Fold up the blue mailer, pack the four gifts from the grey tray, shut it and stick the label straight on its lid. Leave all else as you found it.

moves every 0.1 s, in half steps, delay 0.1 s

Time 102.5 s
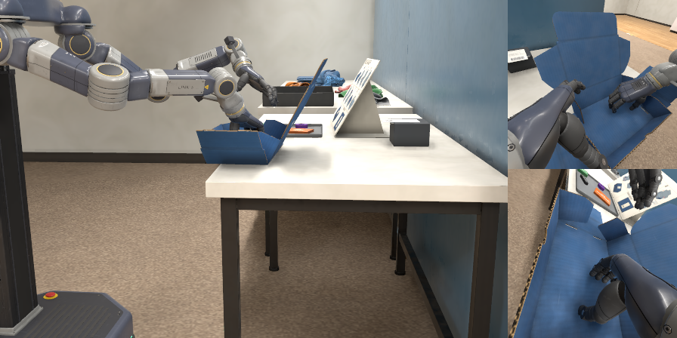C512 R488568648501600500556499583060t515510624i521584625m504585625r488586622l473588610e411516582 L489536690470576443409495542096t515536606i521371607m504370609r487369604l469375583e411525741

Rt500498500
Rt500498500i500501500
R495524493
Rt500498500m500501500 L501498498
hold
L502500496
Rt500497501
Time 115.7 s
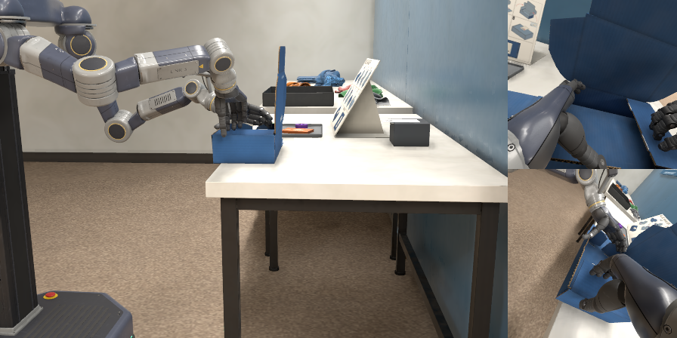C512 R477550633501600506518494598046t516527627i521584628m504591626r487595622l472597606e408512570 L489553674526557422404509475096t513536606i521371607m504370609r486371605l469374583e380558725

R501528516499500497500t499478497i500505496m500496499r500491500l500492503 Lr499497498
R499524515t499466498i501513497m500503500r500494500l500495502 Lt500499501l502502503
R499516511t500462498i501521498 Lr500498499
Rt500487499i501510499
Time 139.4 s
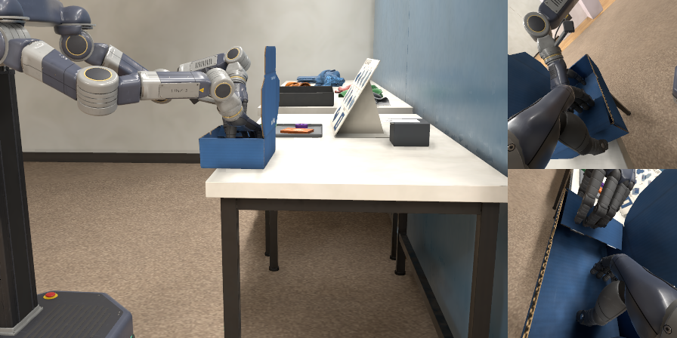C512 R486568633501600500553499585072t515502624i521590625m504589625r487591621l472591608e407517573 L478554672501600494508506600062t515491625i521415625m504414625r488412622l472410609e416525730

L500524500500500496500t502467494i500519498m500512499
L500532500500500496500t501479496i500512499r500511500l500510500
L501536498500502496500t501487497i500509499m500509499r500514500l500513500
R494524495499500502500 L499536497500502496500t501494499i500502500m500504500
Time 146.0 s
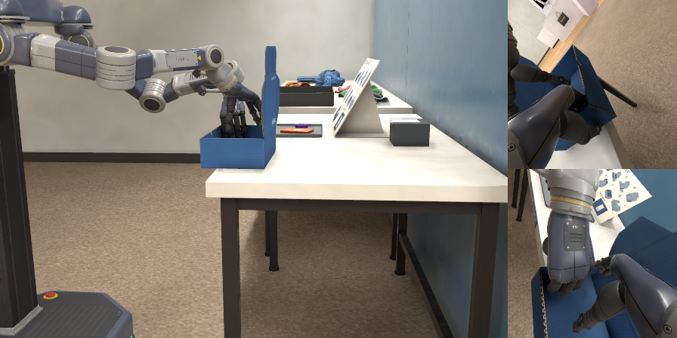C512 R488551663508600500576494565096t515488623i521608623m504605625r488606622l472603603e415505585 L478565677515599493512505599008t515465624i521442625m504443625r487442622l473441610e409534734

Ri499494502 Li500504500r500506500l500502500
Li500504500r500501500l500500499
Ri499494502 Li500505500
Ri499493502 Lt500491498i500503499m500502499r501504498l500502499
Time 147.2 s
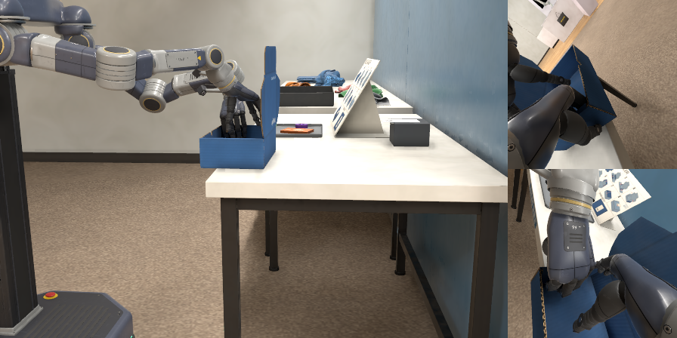C512 R488551663508600500576493565096t515488623i521606624m504605625r488606622l472603603e415505585 L478565677515599493512505599014t515469624i522442626m504439625r487441622l472440609e409534734

Ri499491503 Lt500507500i499486499m500492500r500491499l499489500
Li499490499r500491499l500491500
Ri500493502
Ri501493502 Lr500498500
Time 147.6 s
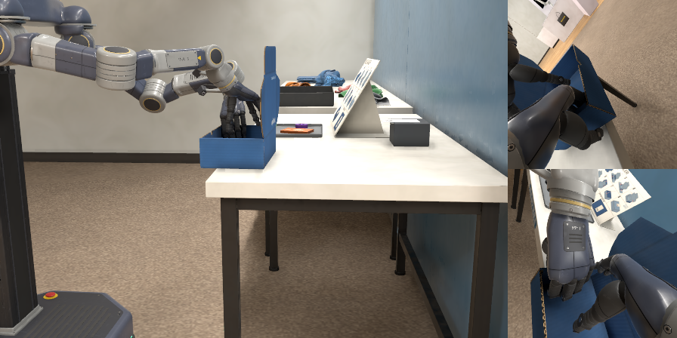C512 R488551663508600500576493565096t515488623i520605624m504605625r488606622l472603603e415505586 L478565677515599493512505599030t515475624i521430625m504431625r487430621l472429609e409534734

Li500501500
hold
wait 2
R494484481495496506500
R491456461496490507500t500503501i500493502m500496500r500496500l500498501 L498492499
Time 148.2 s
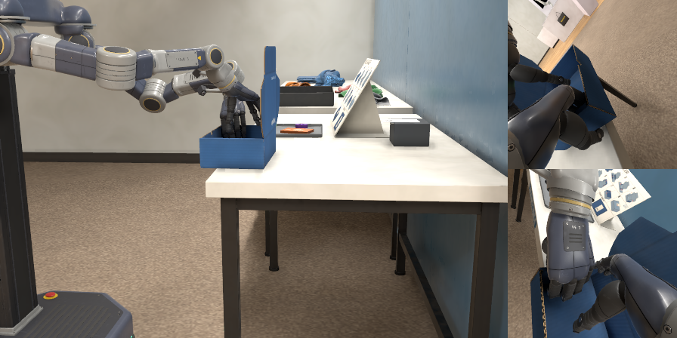C512 R488550662507600499575495566096t515488623i521603625m504605625r488606622l472603603e415505585 L478565677514599493512505599030t515476624i521431625m504431625r487430621l472428609e409534734

R489460435498482508500t500504501i500497501r500495500 L498452499
R483486417498472508500t500507501i500497499m500495500r500495500l500496502e484504449 L496406498e524460510
R481508407501468507500t500507501i500498499m500495500r500495500l500497501e478514448 L497388501e529448513
R485522411501470507500t500505500i500498499m500495500r500495500 L500396509499498502500
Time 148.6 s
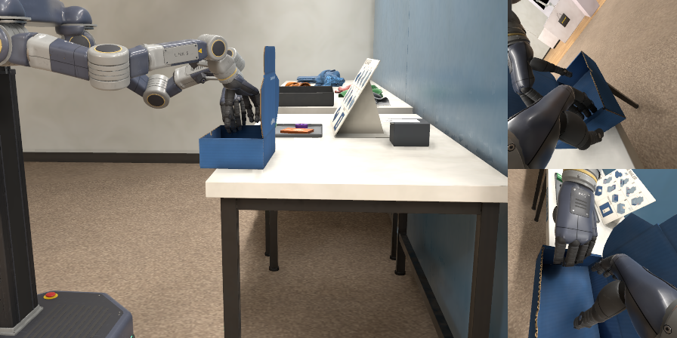C512 R485546645502600500562499578088t515495624i521596626m504600625r488600622l473596606e411505574 L478549677515599493512505599030t515476624i521431625m504431625r487430621l472428609e413527736

R493552435500478504500t500505501i500501500m500499500l499501500 L504426518493492510500
R498580465501488503500t500513501i500495501m500497500 L508460527485484517500t500503500i500497500m500497500r500497500l500497500
R502586488499494502500t500500499i500499500m500499500 L509488530483478520500
R502578496t500497499e496530516 L508500524482476522500l500497500
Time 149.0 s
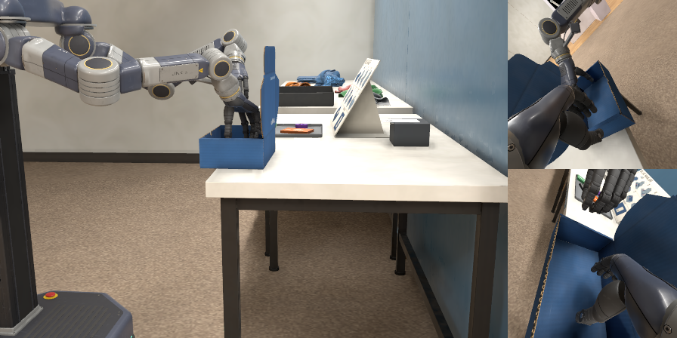C512 R485561636500600500553500585076t515505625i521593626m504596625r488597622l472596607e408514572 L480538682506599485500515599034t515478624i521429625m504429625r487428621l472426609e415523737

R499564502 L506504519482476522500
R498550499 L506506519482476522500t500503500i500497500m500496500r500497500l500496500
R496526498i500501500 L504506518482478522500t500503500r500497500
R496524495 L507506517482478522500
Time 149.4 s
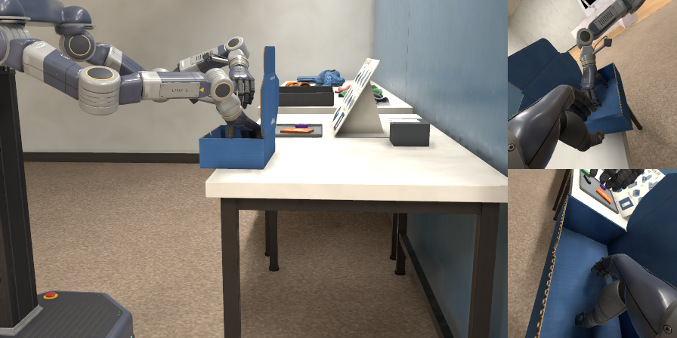C512 R486569637501600500553499585083t514498624i521596625m504595625r488597622l472596606e407517574 L481539686493595471480527594040t515480624i521426625m504425625r487425621l472423609e413525738

L510506516481476524500
L509506514481476524500t500504500i500496500m500497500r500496500l500497500
Rm500502502 L509504514482476522500
Rt501500501m500503502 L506504514480476521500r500497500
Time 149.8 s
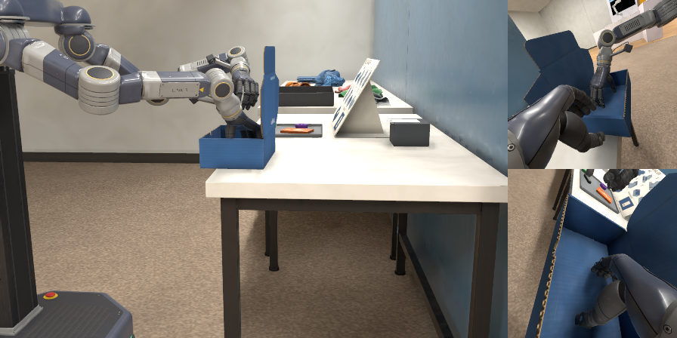C512 R486569637501600500553499585084t515497624i521596626m504595624r488597622l472596606e407517574 L482540689484588455458535584047t515484624i521422625m504422625r487422621l473420609e410529738

L506504514482478522500
L507502513482478522500t500503500i500497500m500497500r500497500l500497500
Rm499504502 L508500511482476522500
L505502512482476522500l500497500e481518506
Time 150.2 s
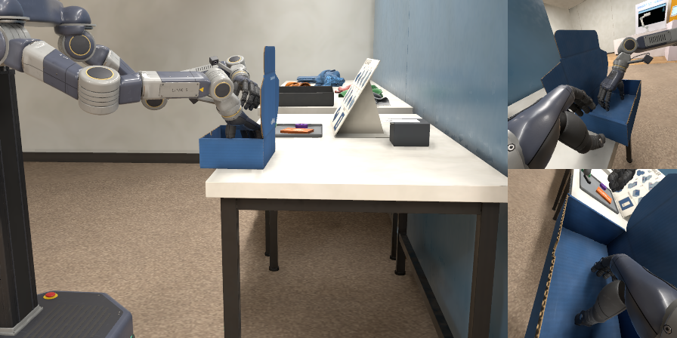C512 R486568637501600501553499585083t515497625i521596625m504594625r488597622l472596606e407517574 L483540691479577440438538569052t515487624i521419625m504420625r487419621l473417609e407533739

Rm499505502 L506502510482478522500e481516506
Rt500500499m499505501 L506500510481478524500t501504500i500497500m500496500r500497500l500497500
Rt500501500i500499500m500502500 L506500510481476524500
Rt500506501i500496501m499500500 L507498508480476521500i500497500l500498500
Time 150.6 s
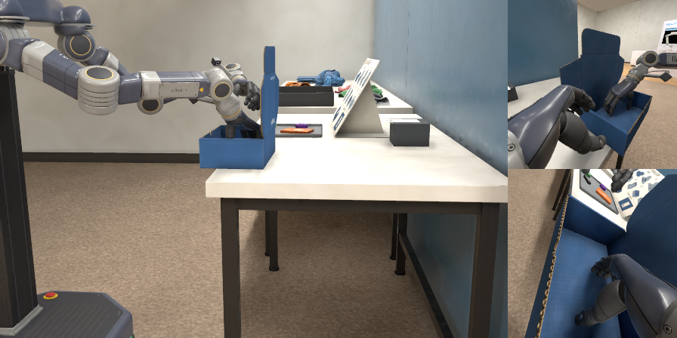C512 R486568637501600501553499585083t515497624i521596626m504594625r488597622l472596606e407517574 L485540694479563426421534551058t515490624i521417625m504416625r487416621l473414609e403537739

R494524495t500509501i500495500m500499500 L507498508480476521500t500501500
Rt500506501i500497501m500500501 L507498508482478522500t500504500i500496500m500497500r500496500l500497500
Rt500505501i500498500m500500501 L507498508482478522500
Rt500503501i500499500 L508496506482476522500l500498500
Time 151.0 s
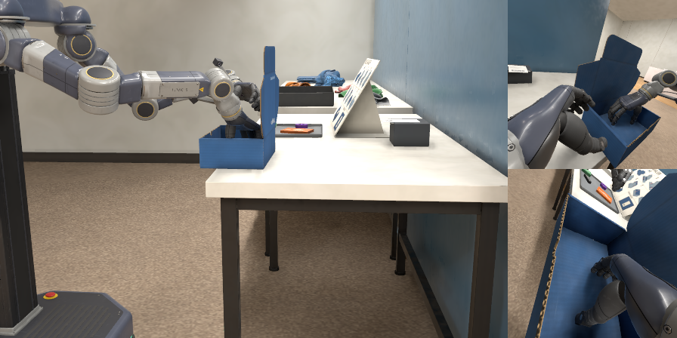C512 R486568637501600500553499585082t515498625i521594626m504595625r488597622l472596606e407517574 L486538695484548414409527532065t515493625i521413625m504413625r487413622l472410609e398542738

L508496506481476524500
L508494506481478524500t500504500i500496500m500496500r500496500l500497499
Rt500504500 L510494507482478522500t500505500i500495500m500495500r500495500l500496498
L511494506482476522500t500504500
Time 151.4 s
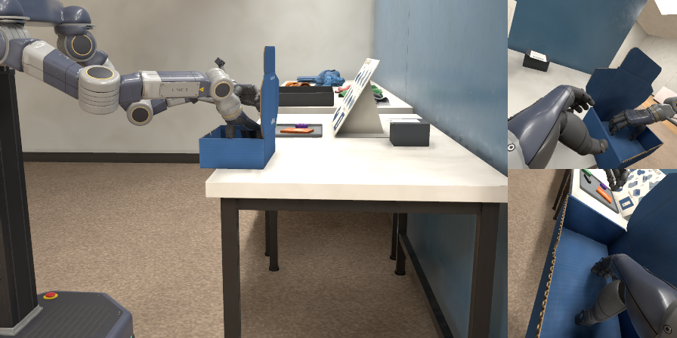C512 R486569637501600500553499585082t515498625i521594626m504595625r488597622l472596606e408517574 L489537697492533406402513513072t515497625i521409625m504410625r487409622l473408608e394547737

L511494506482476522500
L509494505483478520500
Rt500503501m500500501 L505496503489486512500
Rt500502500i500501500
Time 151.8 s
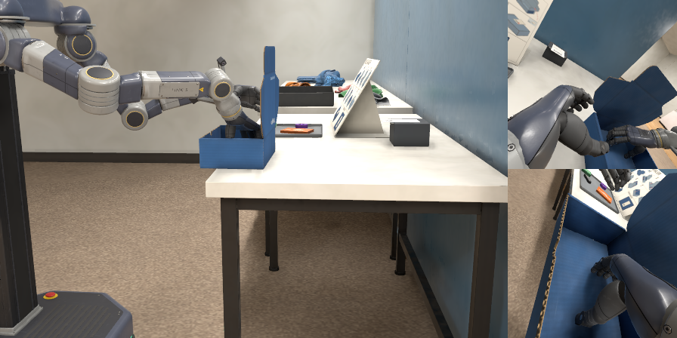C512 R486569637501600500553499585082t515498625i521594625m504595625r488597622l472596606e407517574 L491535698503521402400500497076t515499625i521408625m504408625r487407621l473409609e390550735

Rt500501500
Rm500501501
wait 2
L502500496
hold
Rt501500500
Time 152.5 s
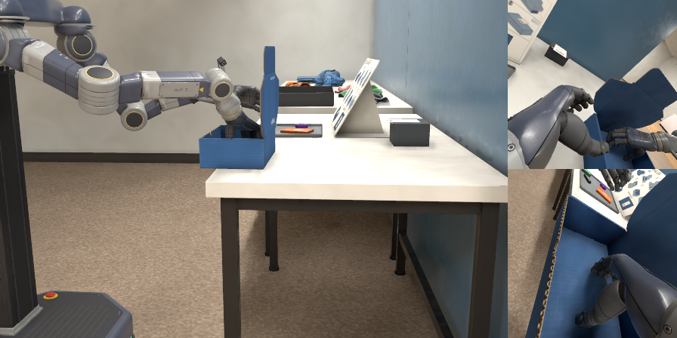C512 R486569637501600500553499585083t515498624i521595626m504595624r488597622l472596606e407517574 L491535698503521402400500496076t515499625i521408625m504408625r487407621l473409609e390550735

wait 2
L538500488e531478505
L576502476e563456501
L590504470
L581504466500500500500
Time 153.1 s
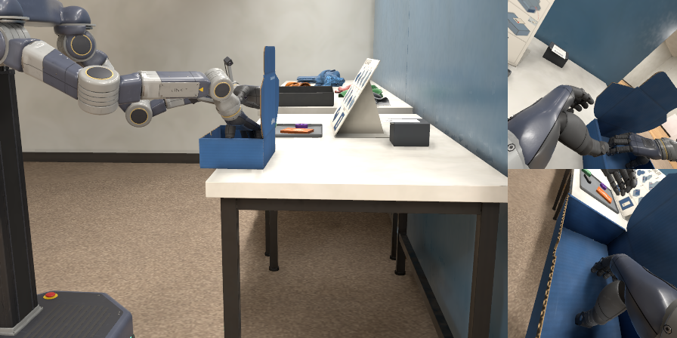C512 R486569637501600500553499585083t515497624i521595626m504595624r488597622l472596606e407517574 L501535695503521402400500497076t515499625i521408625m504408625r487407621l473410609e401542735

L541502447
L497504433
L466504457
L452500493
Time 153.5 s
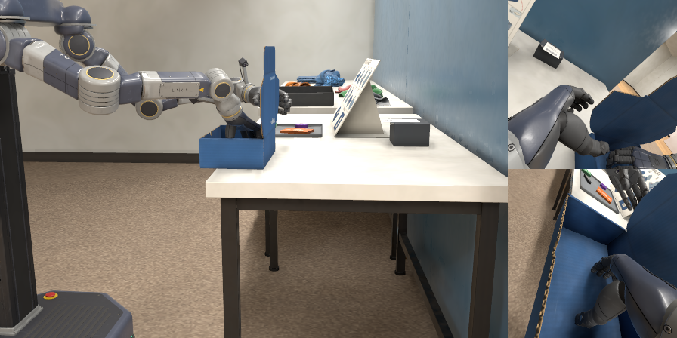C512 R486569637501600500553499585083t515497624i521595626m504595624r488597622l472596606e407517574 L507536684502521402400500498076t515499625i521408625m504408625r487407621l473410609e402543730

L447502511
L446506508e454530510
L445510501
L446512495m501503500
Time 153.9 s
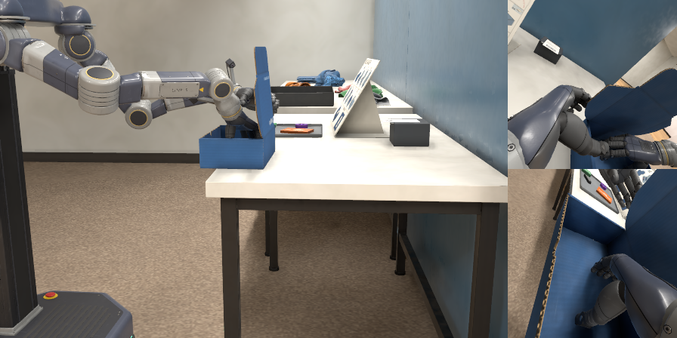C512 R486569637501600500553499585083t515497624i521595626m504595624r488597622l472596606e407517574 L496537685504521402400500496078t515499625i521407625m504405625r487407621l473410609e392550732

L449512485i500502501
L455510474m500505500
L464504461i500504501
L476498451
